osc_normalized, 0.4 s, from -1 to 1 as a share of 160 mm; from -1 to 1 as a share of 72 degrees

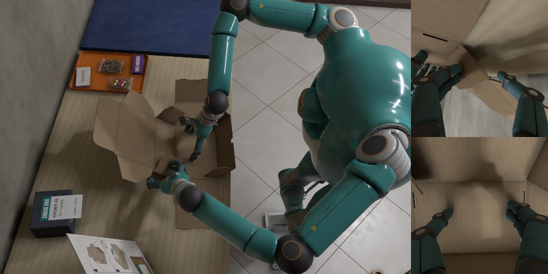R 509 -46 21, 32 -3 -95, 2 -100 3, 99, tips 0 -59 146, 12 58 147, -12 58 147. L 608 85 54, 37 -72 -59, 89 46 0, 66, tips 0 41 146, 12 -40 146, -12 -43 146. Base. Camera 552 753 1171, -7 -58 -81, -100 5 4

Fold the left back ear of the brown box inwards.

[0.000, 0.000, 0.000, 0.000, 0.000, 0.000, -0.59, 0.000, 0.000, 0.000, 0.000, 0.000, 0.000, 0.000, 0.000, 0.000, -0.069, 0.133, 0.065, 0.000, 0.000, 0.006, -0.03, 0.000, -0.003, -0.008, 0.000, 0.000, 0.000, 0.000, 0.014, 0.001, 0.000, 0.000, 0.000]
